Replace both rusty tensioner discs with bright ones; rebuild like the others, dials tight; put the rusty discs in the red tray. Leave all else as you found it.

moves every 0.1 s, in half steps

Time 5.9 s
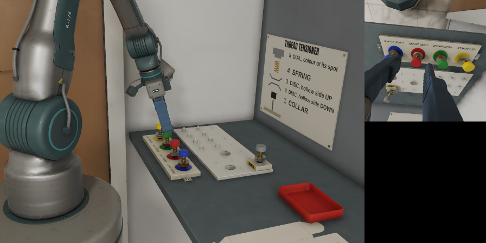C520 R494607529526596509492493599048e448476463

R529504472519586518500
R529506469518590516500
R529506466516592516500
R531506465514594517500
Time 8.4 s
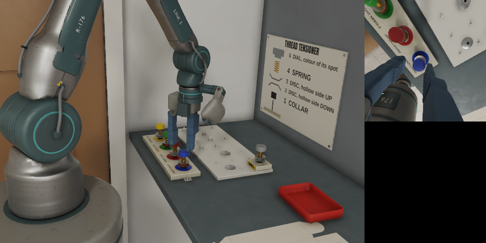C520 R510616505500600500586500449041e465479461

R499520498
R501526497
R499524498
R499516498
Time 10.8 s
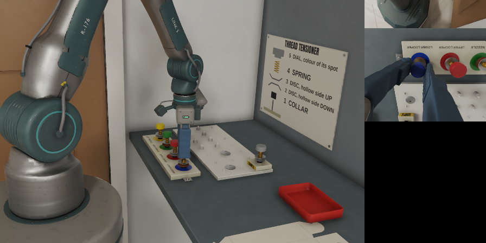C520 R506622511501600501483499599028e467482467

R482496493498382502500
R484496491498380501500
R486496488497382501500
R489496488497382500500
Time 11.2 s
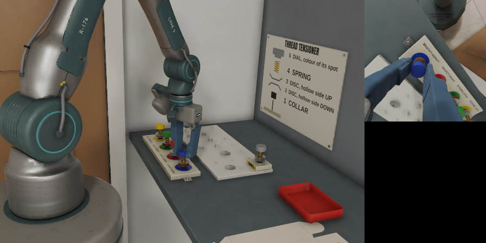C520 R504622509500600501413500550028e465481466

R492496486498382501500
R496496486498382501500
R499496486498382500500
R502496488500382500500
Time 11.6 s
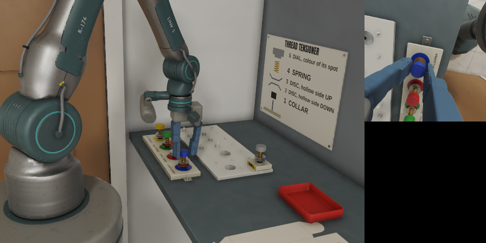C520 R504622506500600500406500465028e465480464

R505496489500382500500
R507496490500382500500
R508496494500382500500
R510496497500382500500
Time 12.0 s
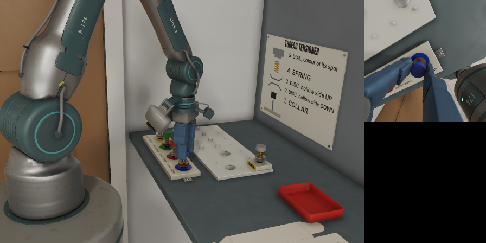C520 R506622504500600500467500406028e466480463

R511496499500382500500
R511496502500384498500
R508496504500400498500
R505496505500422500500
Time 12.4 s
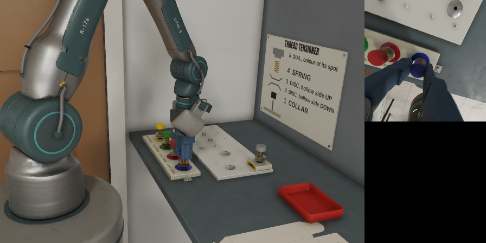C520 R508622504500600500544500410028e467481464

R500496504500456500500
R496496503501484498500
hold
hold
R494496501500500500510
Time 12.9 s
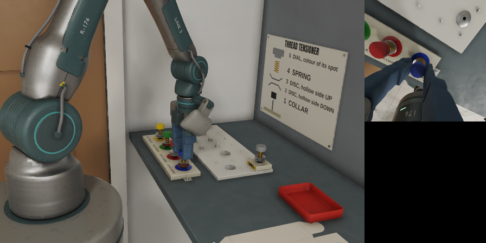C520 R509622504500600500555500417028e467481464

hold
hold
hold
R496496502
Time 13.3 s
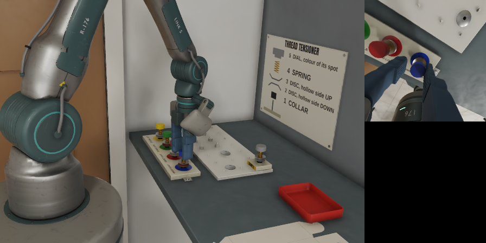C520 R509622504500600500556499417038e467481464

R498496499
R499496494500510500500
R493496493500552500500
R485496493500596500500
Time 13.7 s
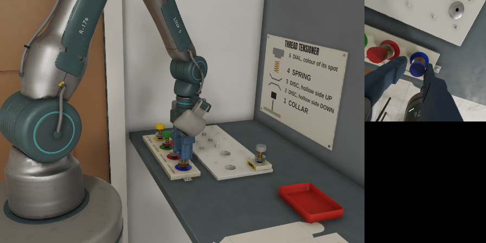C520 R508622503500600499533500405038e467481463

R482498496501616498500
R480498500500620498500
R480498502500620500500
R481498506500620500500
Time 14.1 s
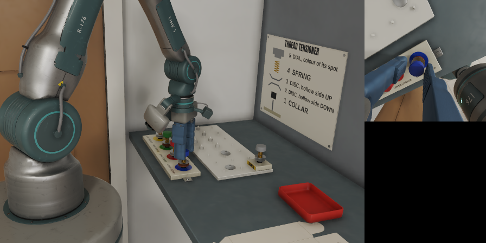C520 R504622504500600500447500415038e465480463

R486498511500620500500
R487498516500620500500
R490498515500620500500
R494496517501620498500
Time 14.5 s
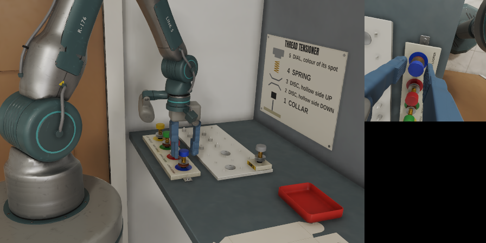C520 R502622507500600499401500489038e464480465

R498496518500620498500
R502498516500620500500
R509498514502620500500
R512498512502620499500
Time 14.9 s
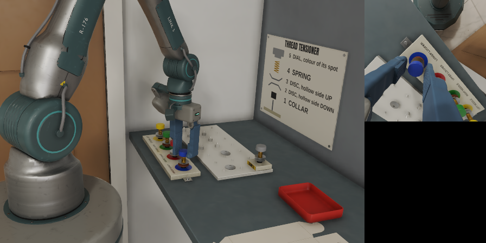C520 R504622511500600500429500570038e465481466

R512498509502620499500
R515498507498620499500
R516496503498620499500
R516498500500620498500
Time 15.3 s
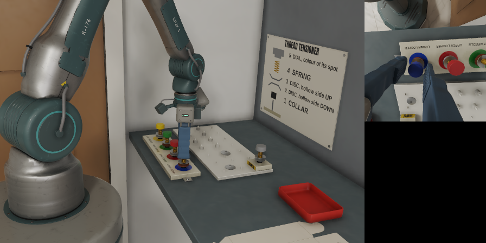C520 R507622512499600499511501599038e467482468

R516498494500620498500
R514498489500620498500
R513496485499620498500
R509496483500620497500
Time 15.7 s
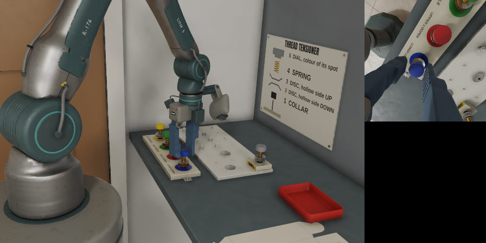C520 R511622510500600500584500554038e469483467

R504498483500620497500
R500498482498620499500
R498498481500620500500
R494498482500612498500
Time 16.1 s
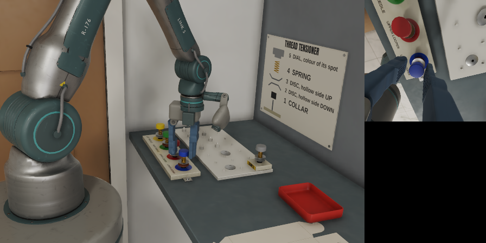C520 R511622506500600500595500468038e469482465

R490496490500570498500
R489496500
hold
R494498501498500501500
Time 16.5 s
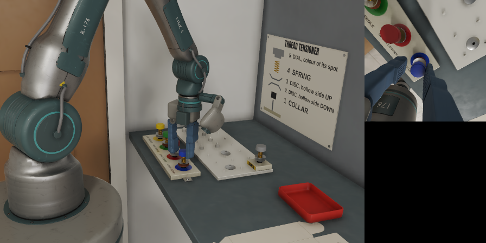C520 R510622505501600500586499449038e468481464

hold
hold
R494498501501498502461
hold
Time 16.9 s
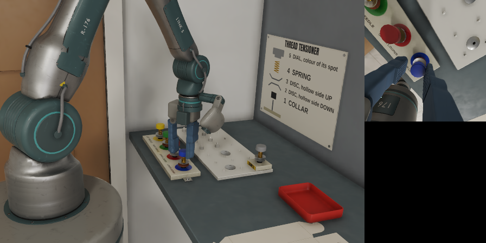C520 R510622505500600500586500449031e468481464

hold
hold
R497498502500494500500
R496498505500468500500
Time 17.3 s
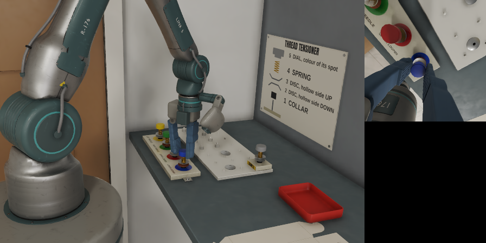C520 R510622505500600499588500452028e468481464

R498498508501438502500
R497498512501410502500
R496498514501390502500
R492498515500382502500
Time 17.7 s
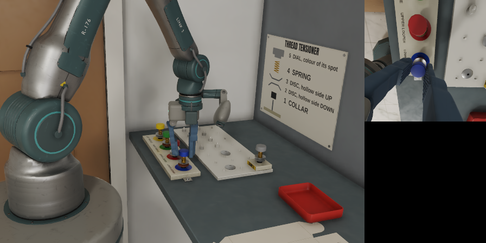C520 R510622508501600499598499519028e468482465

R489498513502380502500
R486498512501380502500
R485498510501380503500
R483498506500380503500
